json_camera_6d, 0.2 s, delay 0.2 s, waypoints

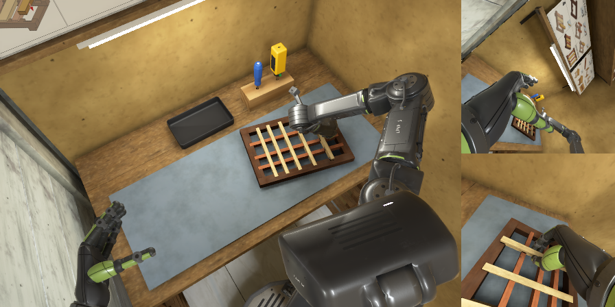R 305 -78 1225, 3 33 94, 97 -25 6, 7, tips 14 36 124, 23 57 126, 6 58 125, -10 43 56, -22 41 51. L -177 135 629, 74 -63 22, 64 58 -50, 96, tips 15 12 123, 21 -106 124, 4 -106 125, -13 -107 122, -28 -104 102. Base. Camera 1078, -6 -51 -86
{"right": {"position": [0.305, -0.078, 1.225], "rotation": [-0.251, -0.910, 0.330, 0.968, -0.246, 0.058], "gripper": 0.007, "thumb": [0.014, 0.036, 0.124], "index": [0.023, 0.057, 0.126], "middle": [0.006, 0.058, 0.125], "ring": [-0.010, 0.043, 0.056], "little": [-0.022, 0.041, 0.051]}, "left": {"position": [-0.177, 0.135, 0.629], "rotation": [-0.188, -0.514, -0.837, 0.643, 0.580, -0.500], "gripper": 0.096, "thumb": [0.015, 0.012, 0.123], "index": [0.021, -0.106, 0.124], "middle": [0.004, -0.106, 0.125], "ring": [-0.013, -0.107, 0.122], "little": [-0.028, -0.104, 0.102]}, "base": [0.000, 0.000, 0.000]}

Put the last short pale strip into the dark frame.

{"right": {"position": [0.305, -0.078, 1.228], "rotation": [-0.256, -0.905, 0.341, 0.966, -0.251, 0.059], "gripper": 0.000, "thumb": [0.017, 0.052, 0.119], "index": [0.022, 0.049, 0.123], "middle": [0.006, 0.052, 0.122], "ring": [-0.010, 0.043, 0.056], "little": [-0.021, 0.041, 0.051]}, "left": {"position": [-0.177, 0.136, 0.628], "rotation": [-0.188, -0.513, -0.838, 0.643, 0.581, -0.499], "gripper": 0.096, "thumb": [0.015, 0.012, 0.123], "index": [0.021, -0.106, 0.124], "middle": [0.004, -0.106, 0.125], "ring": [-0.013, -0.107, 0.122], "little": [-0.028, -0.104, 0.102]}, "base": [0.000, 0.000, 0.000]}
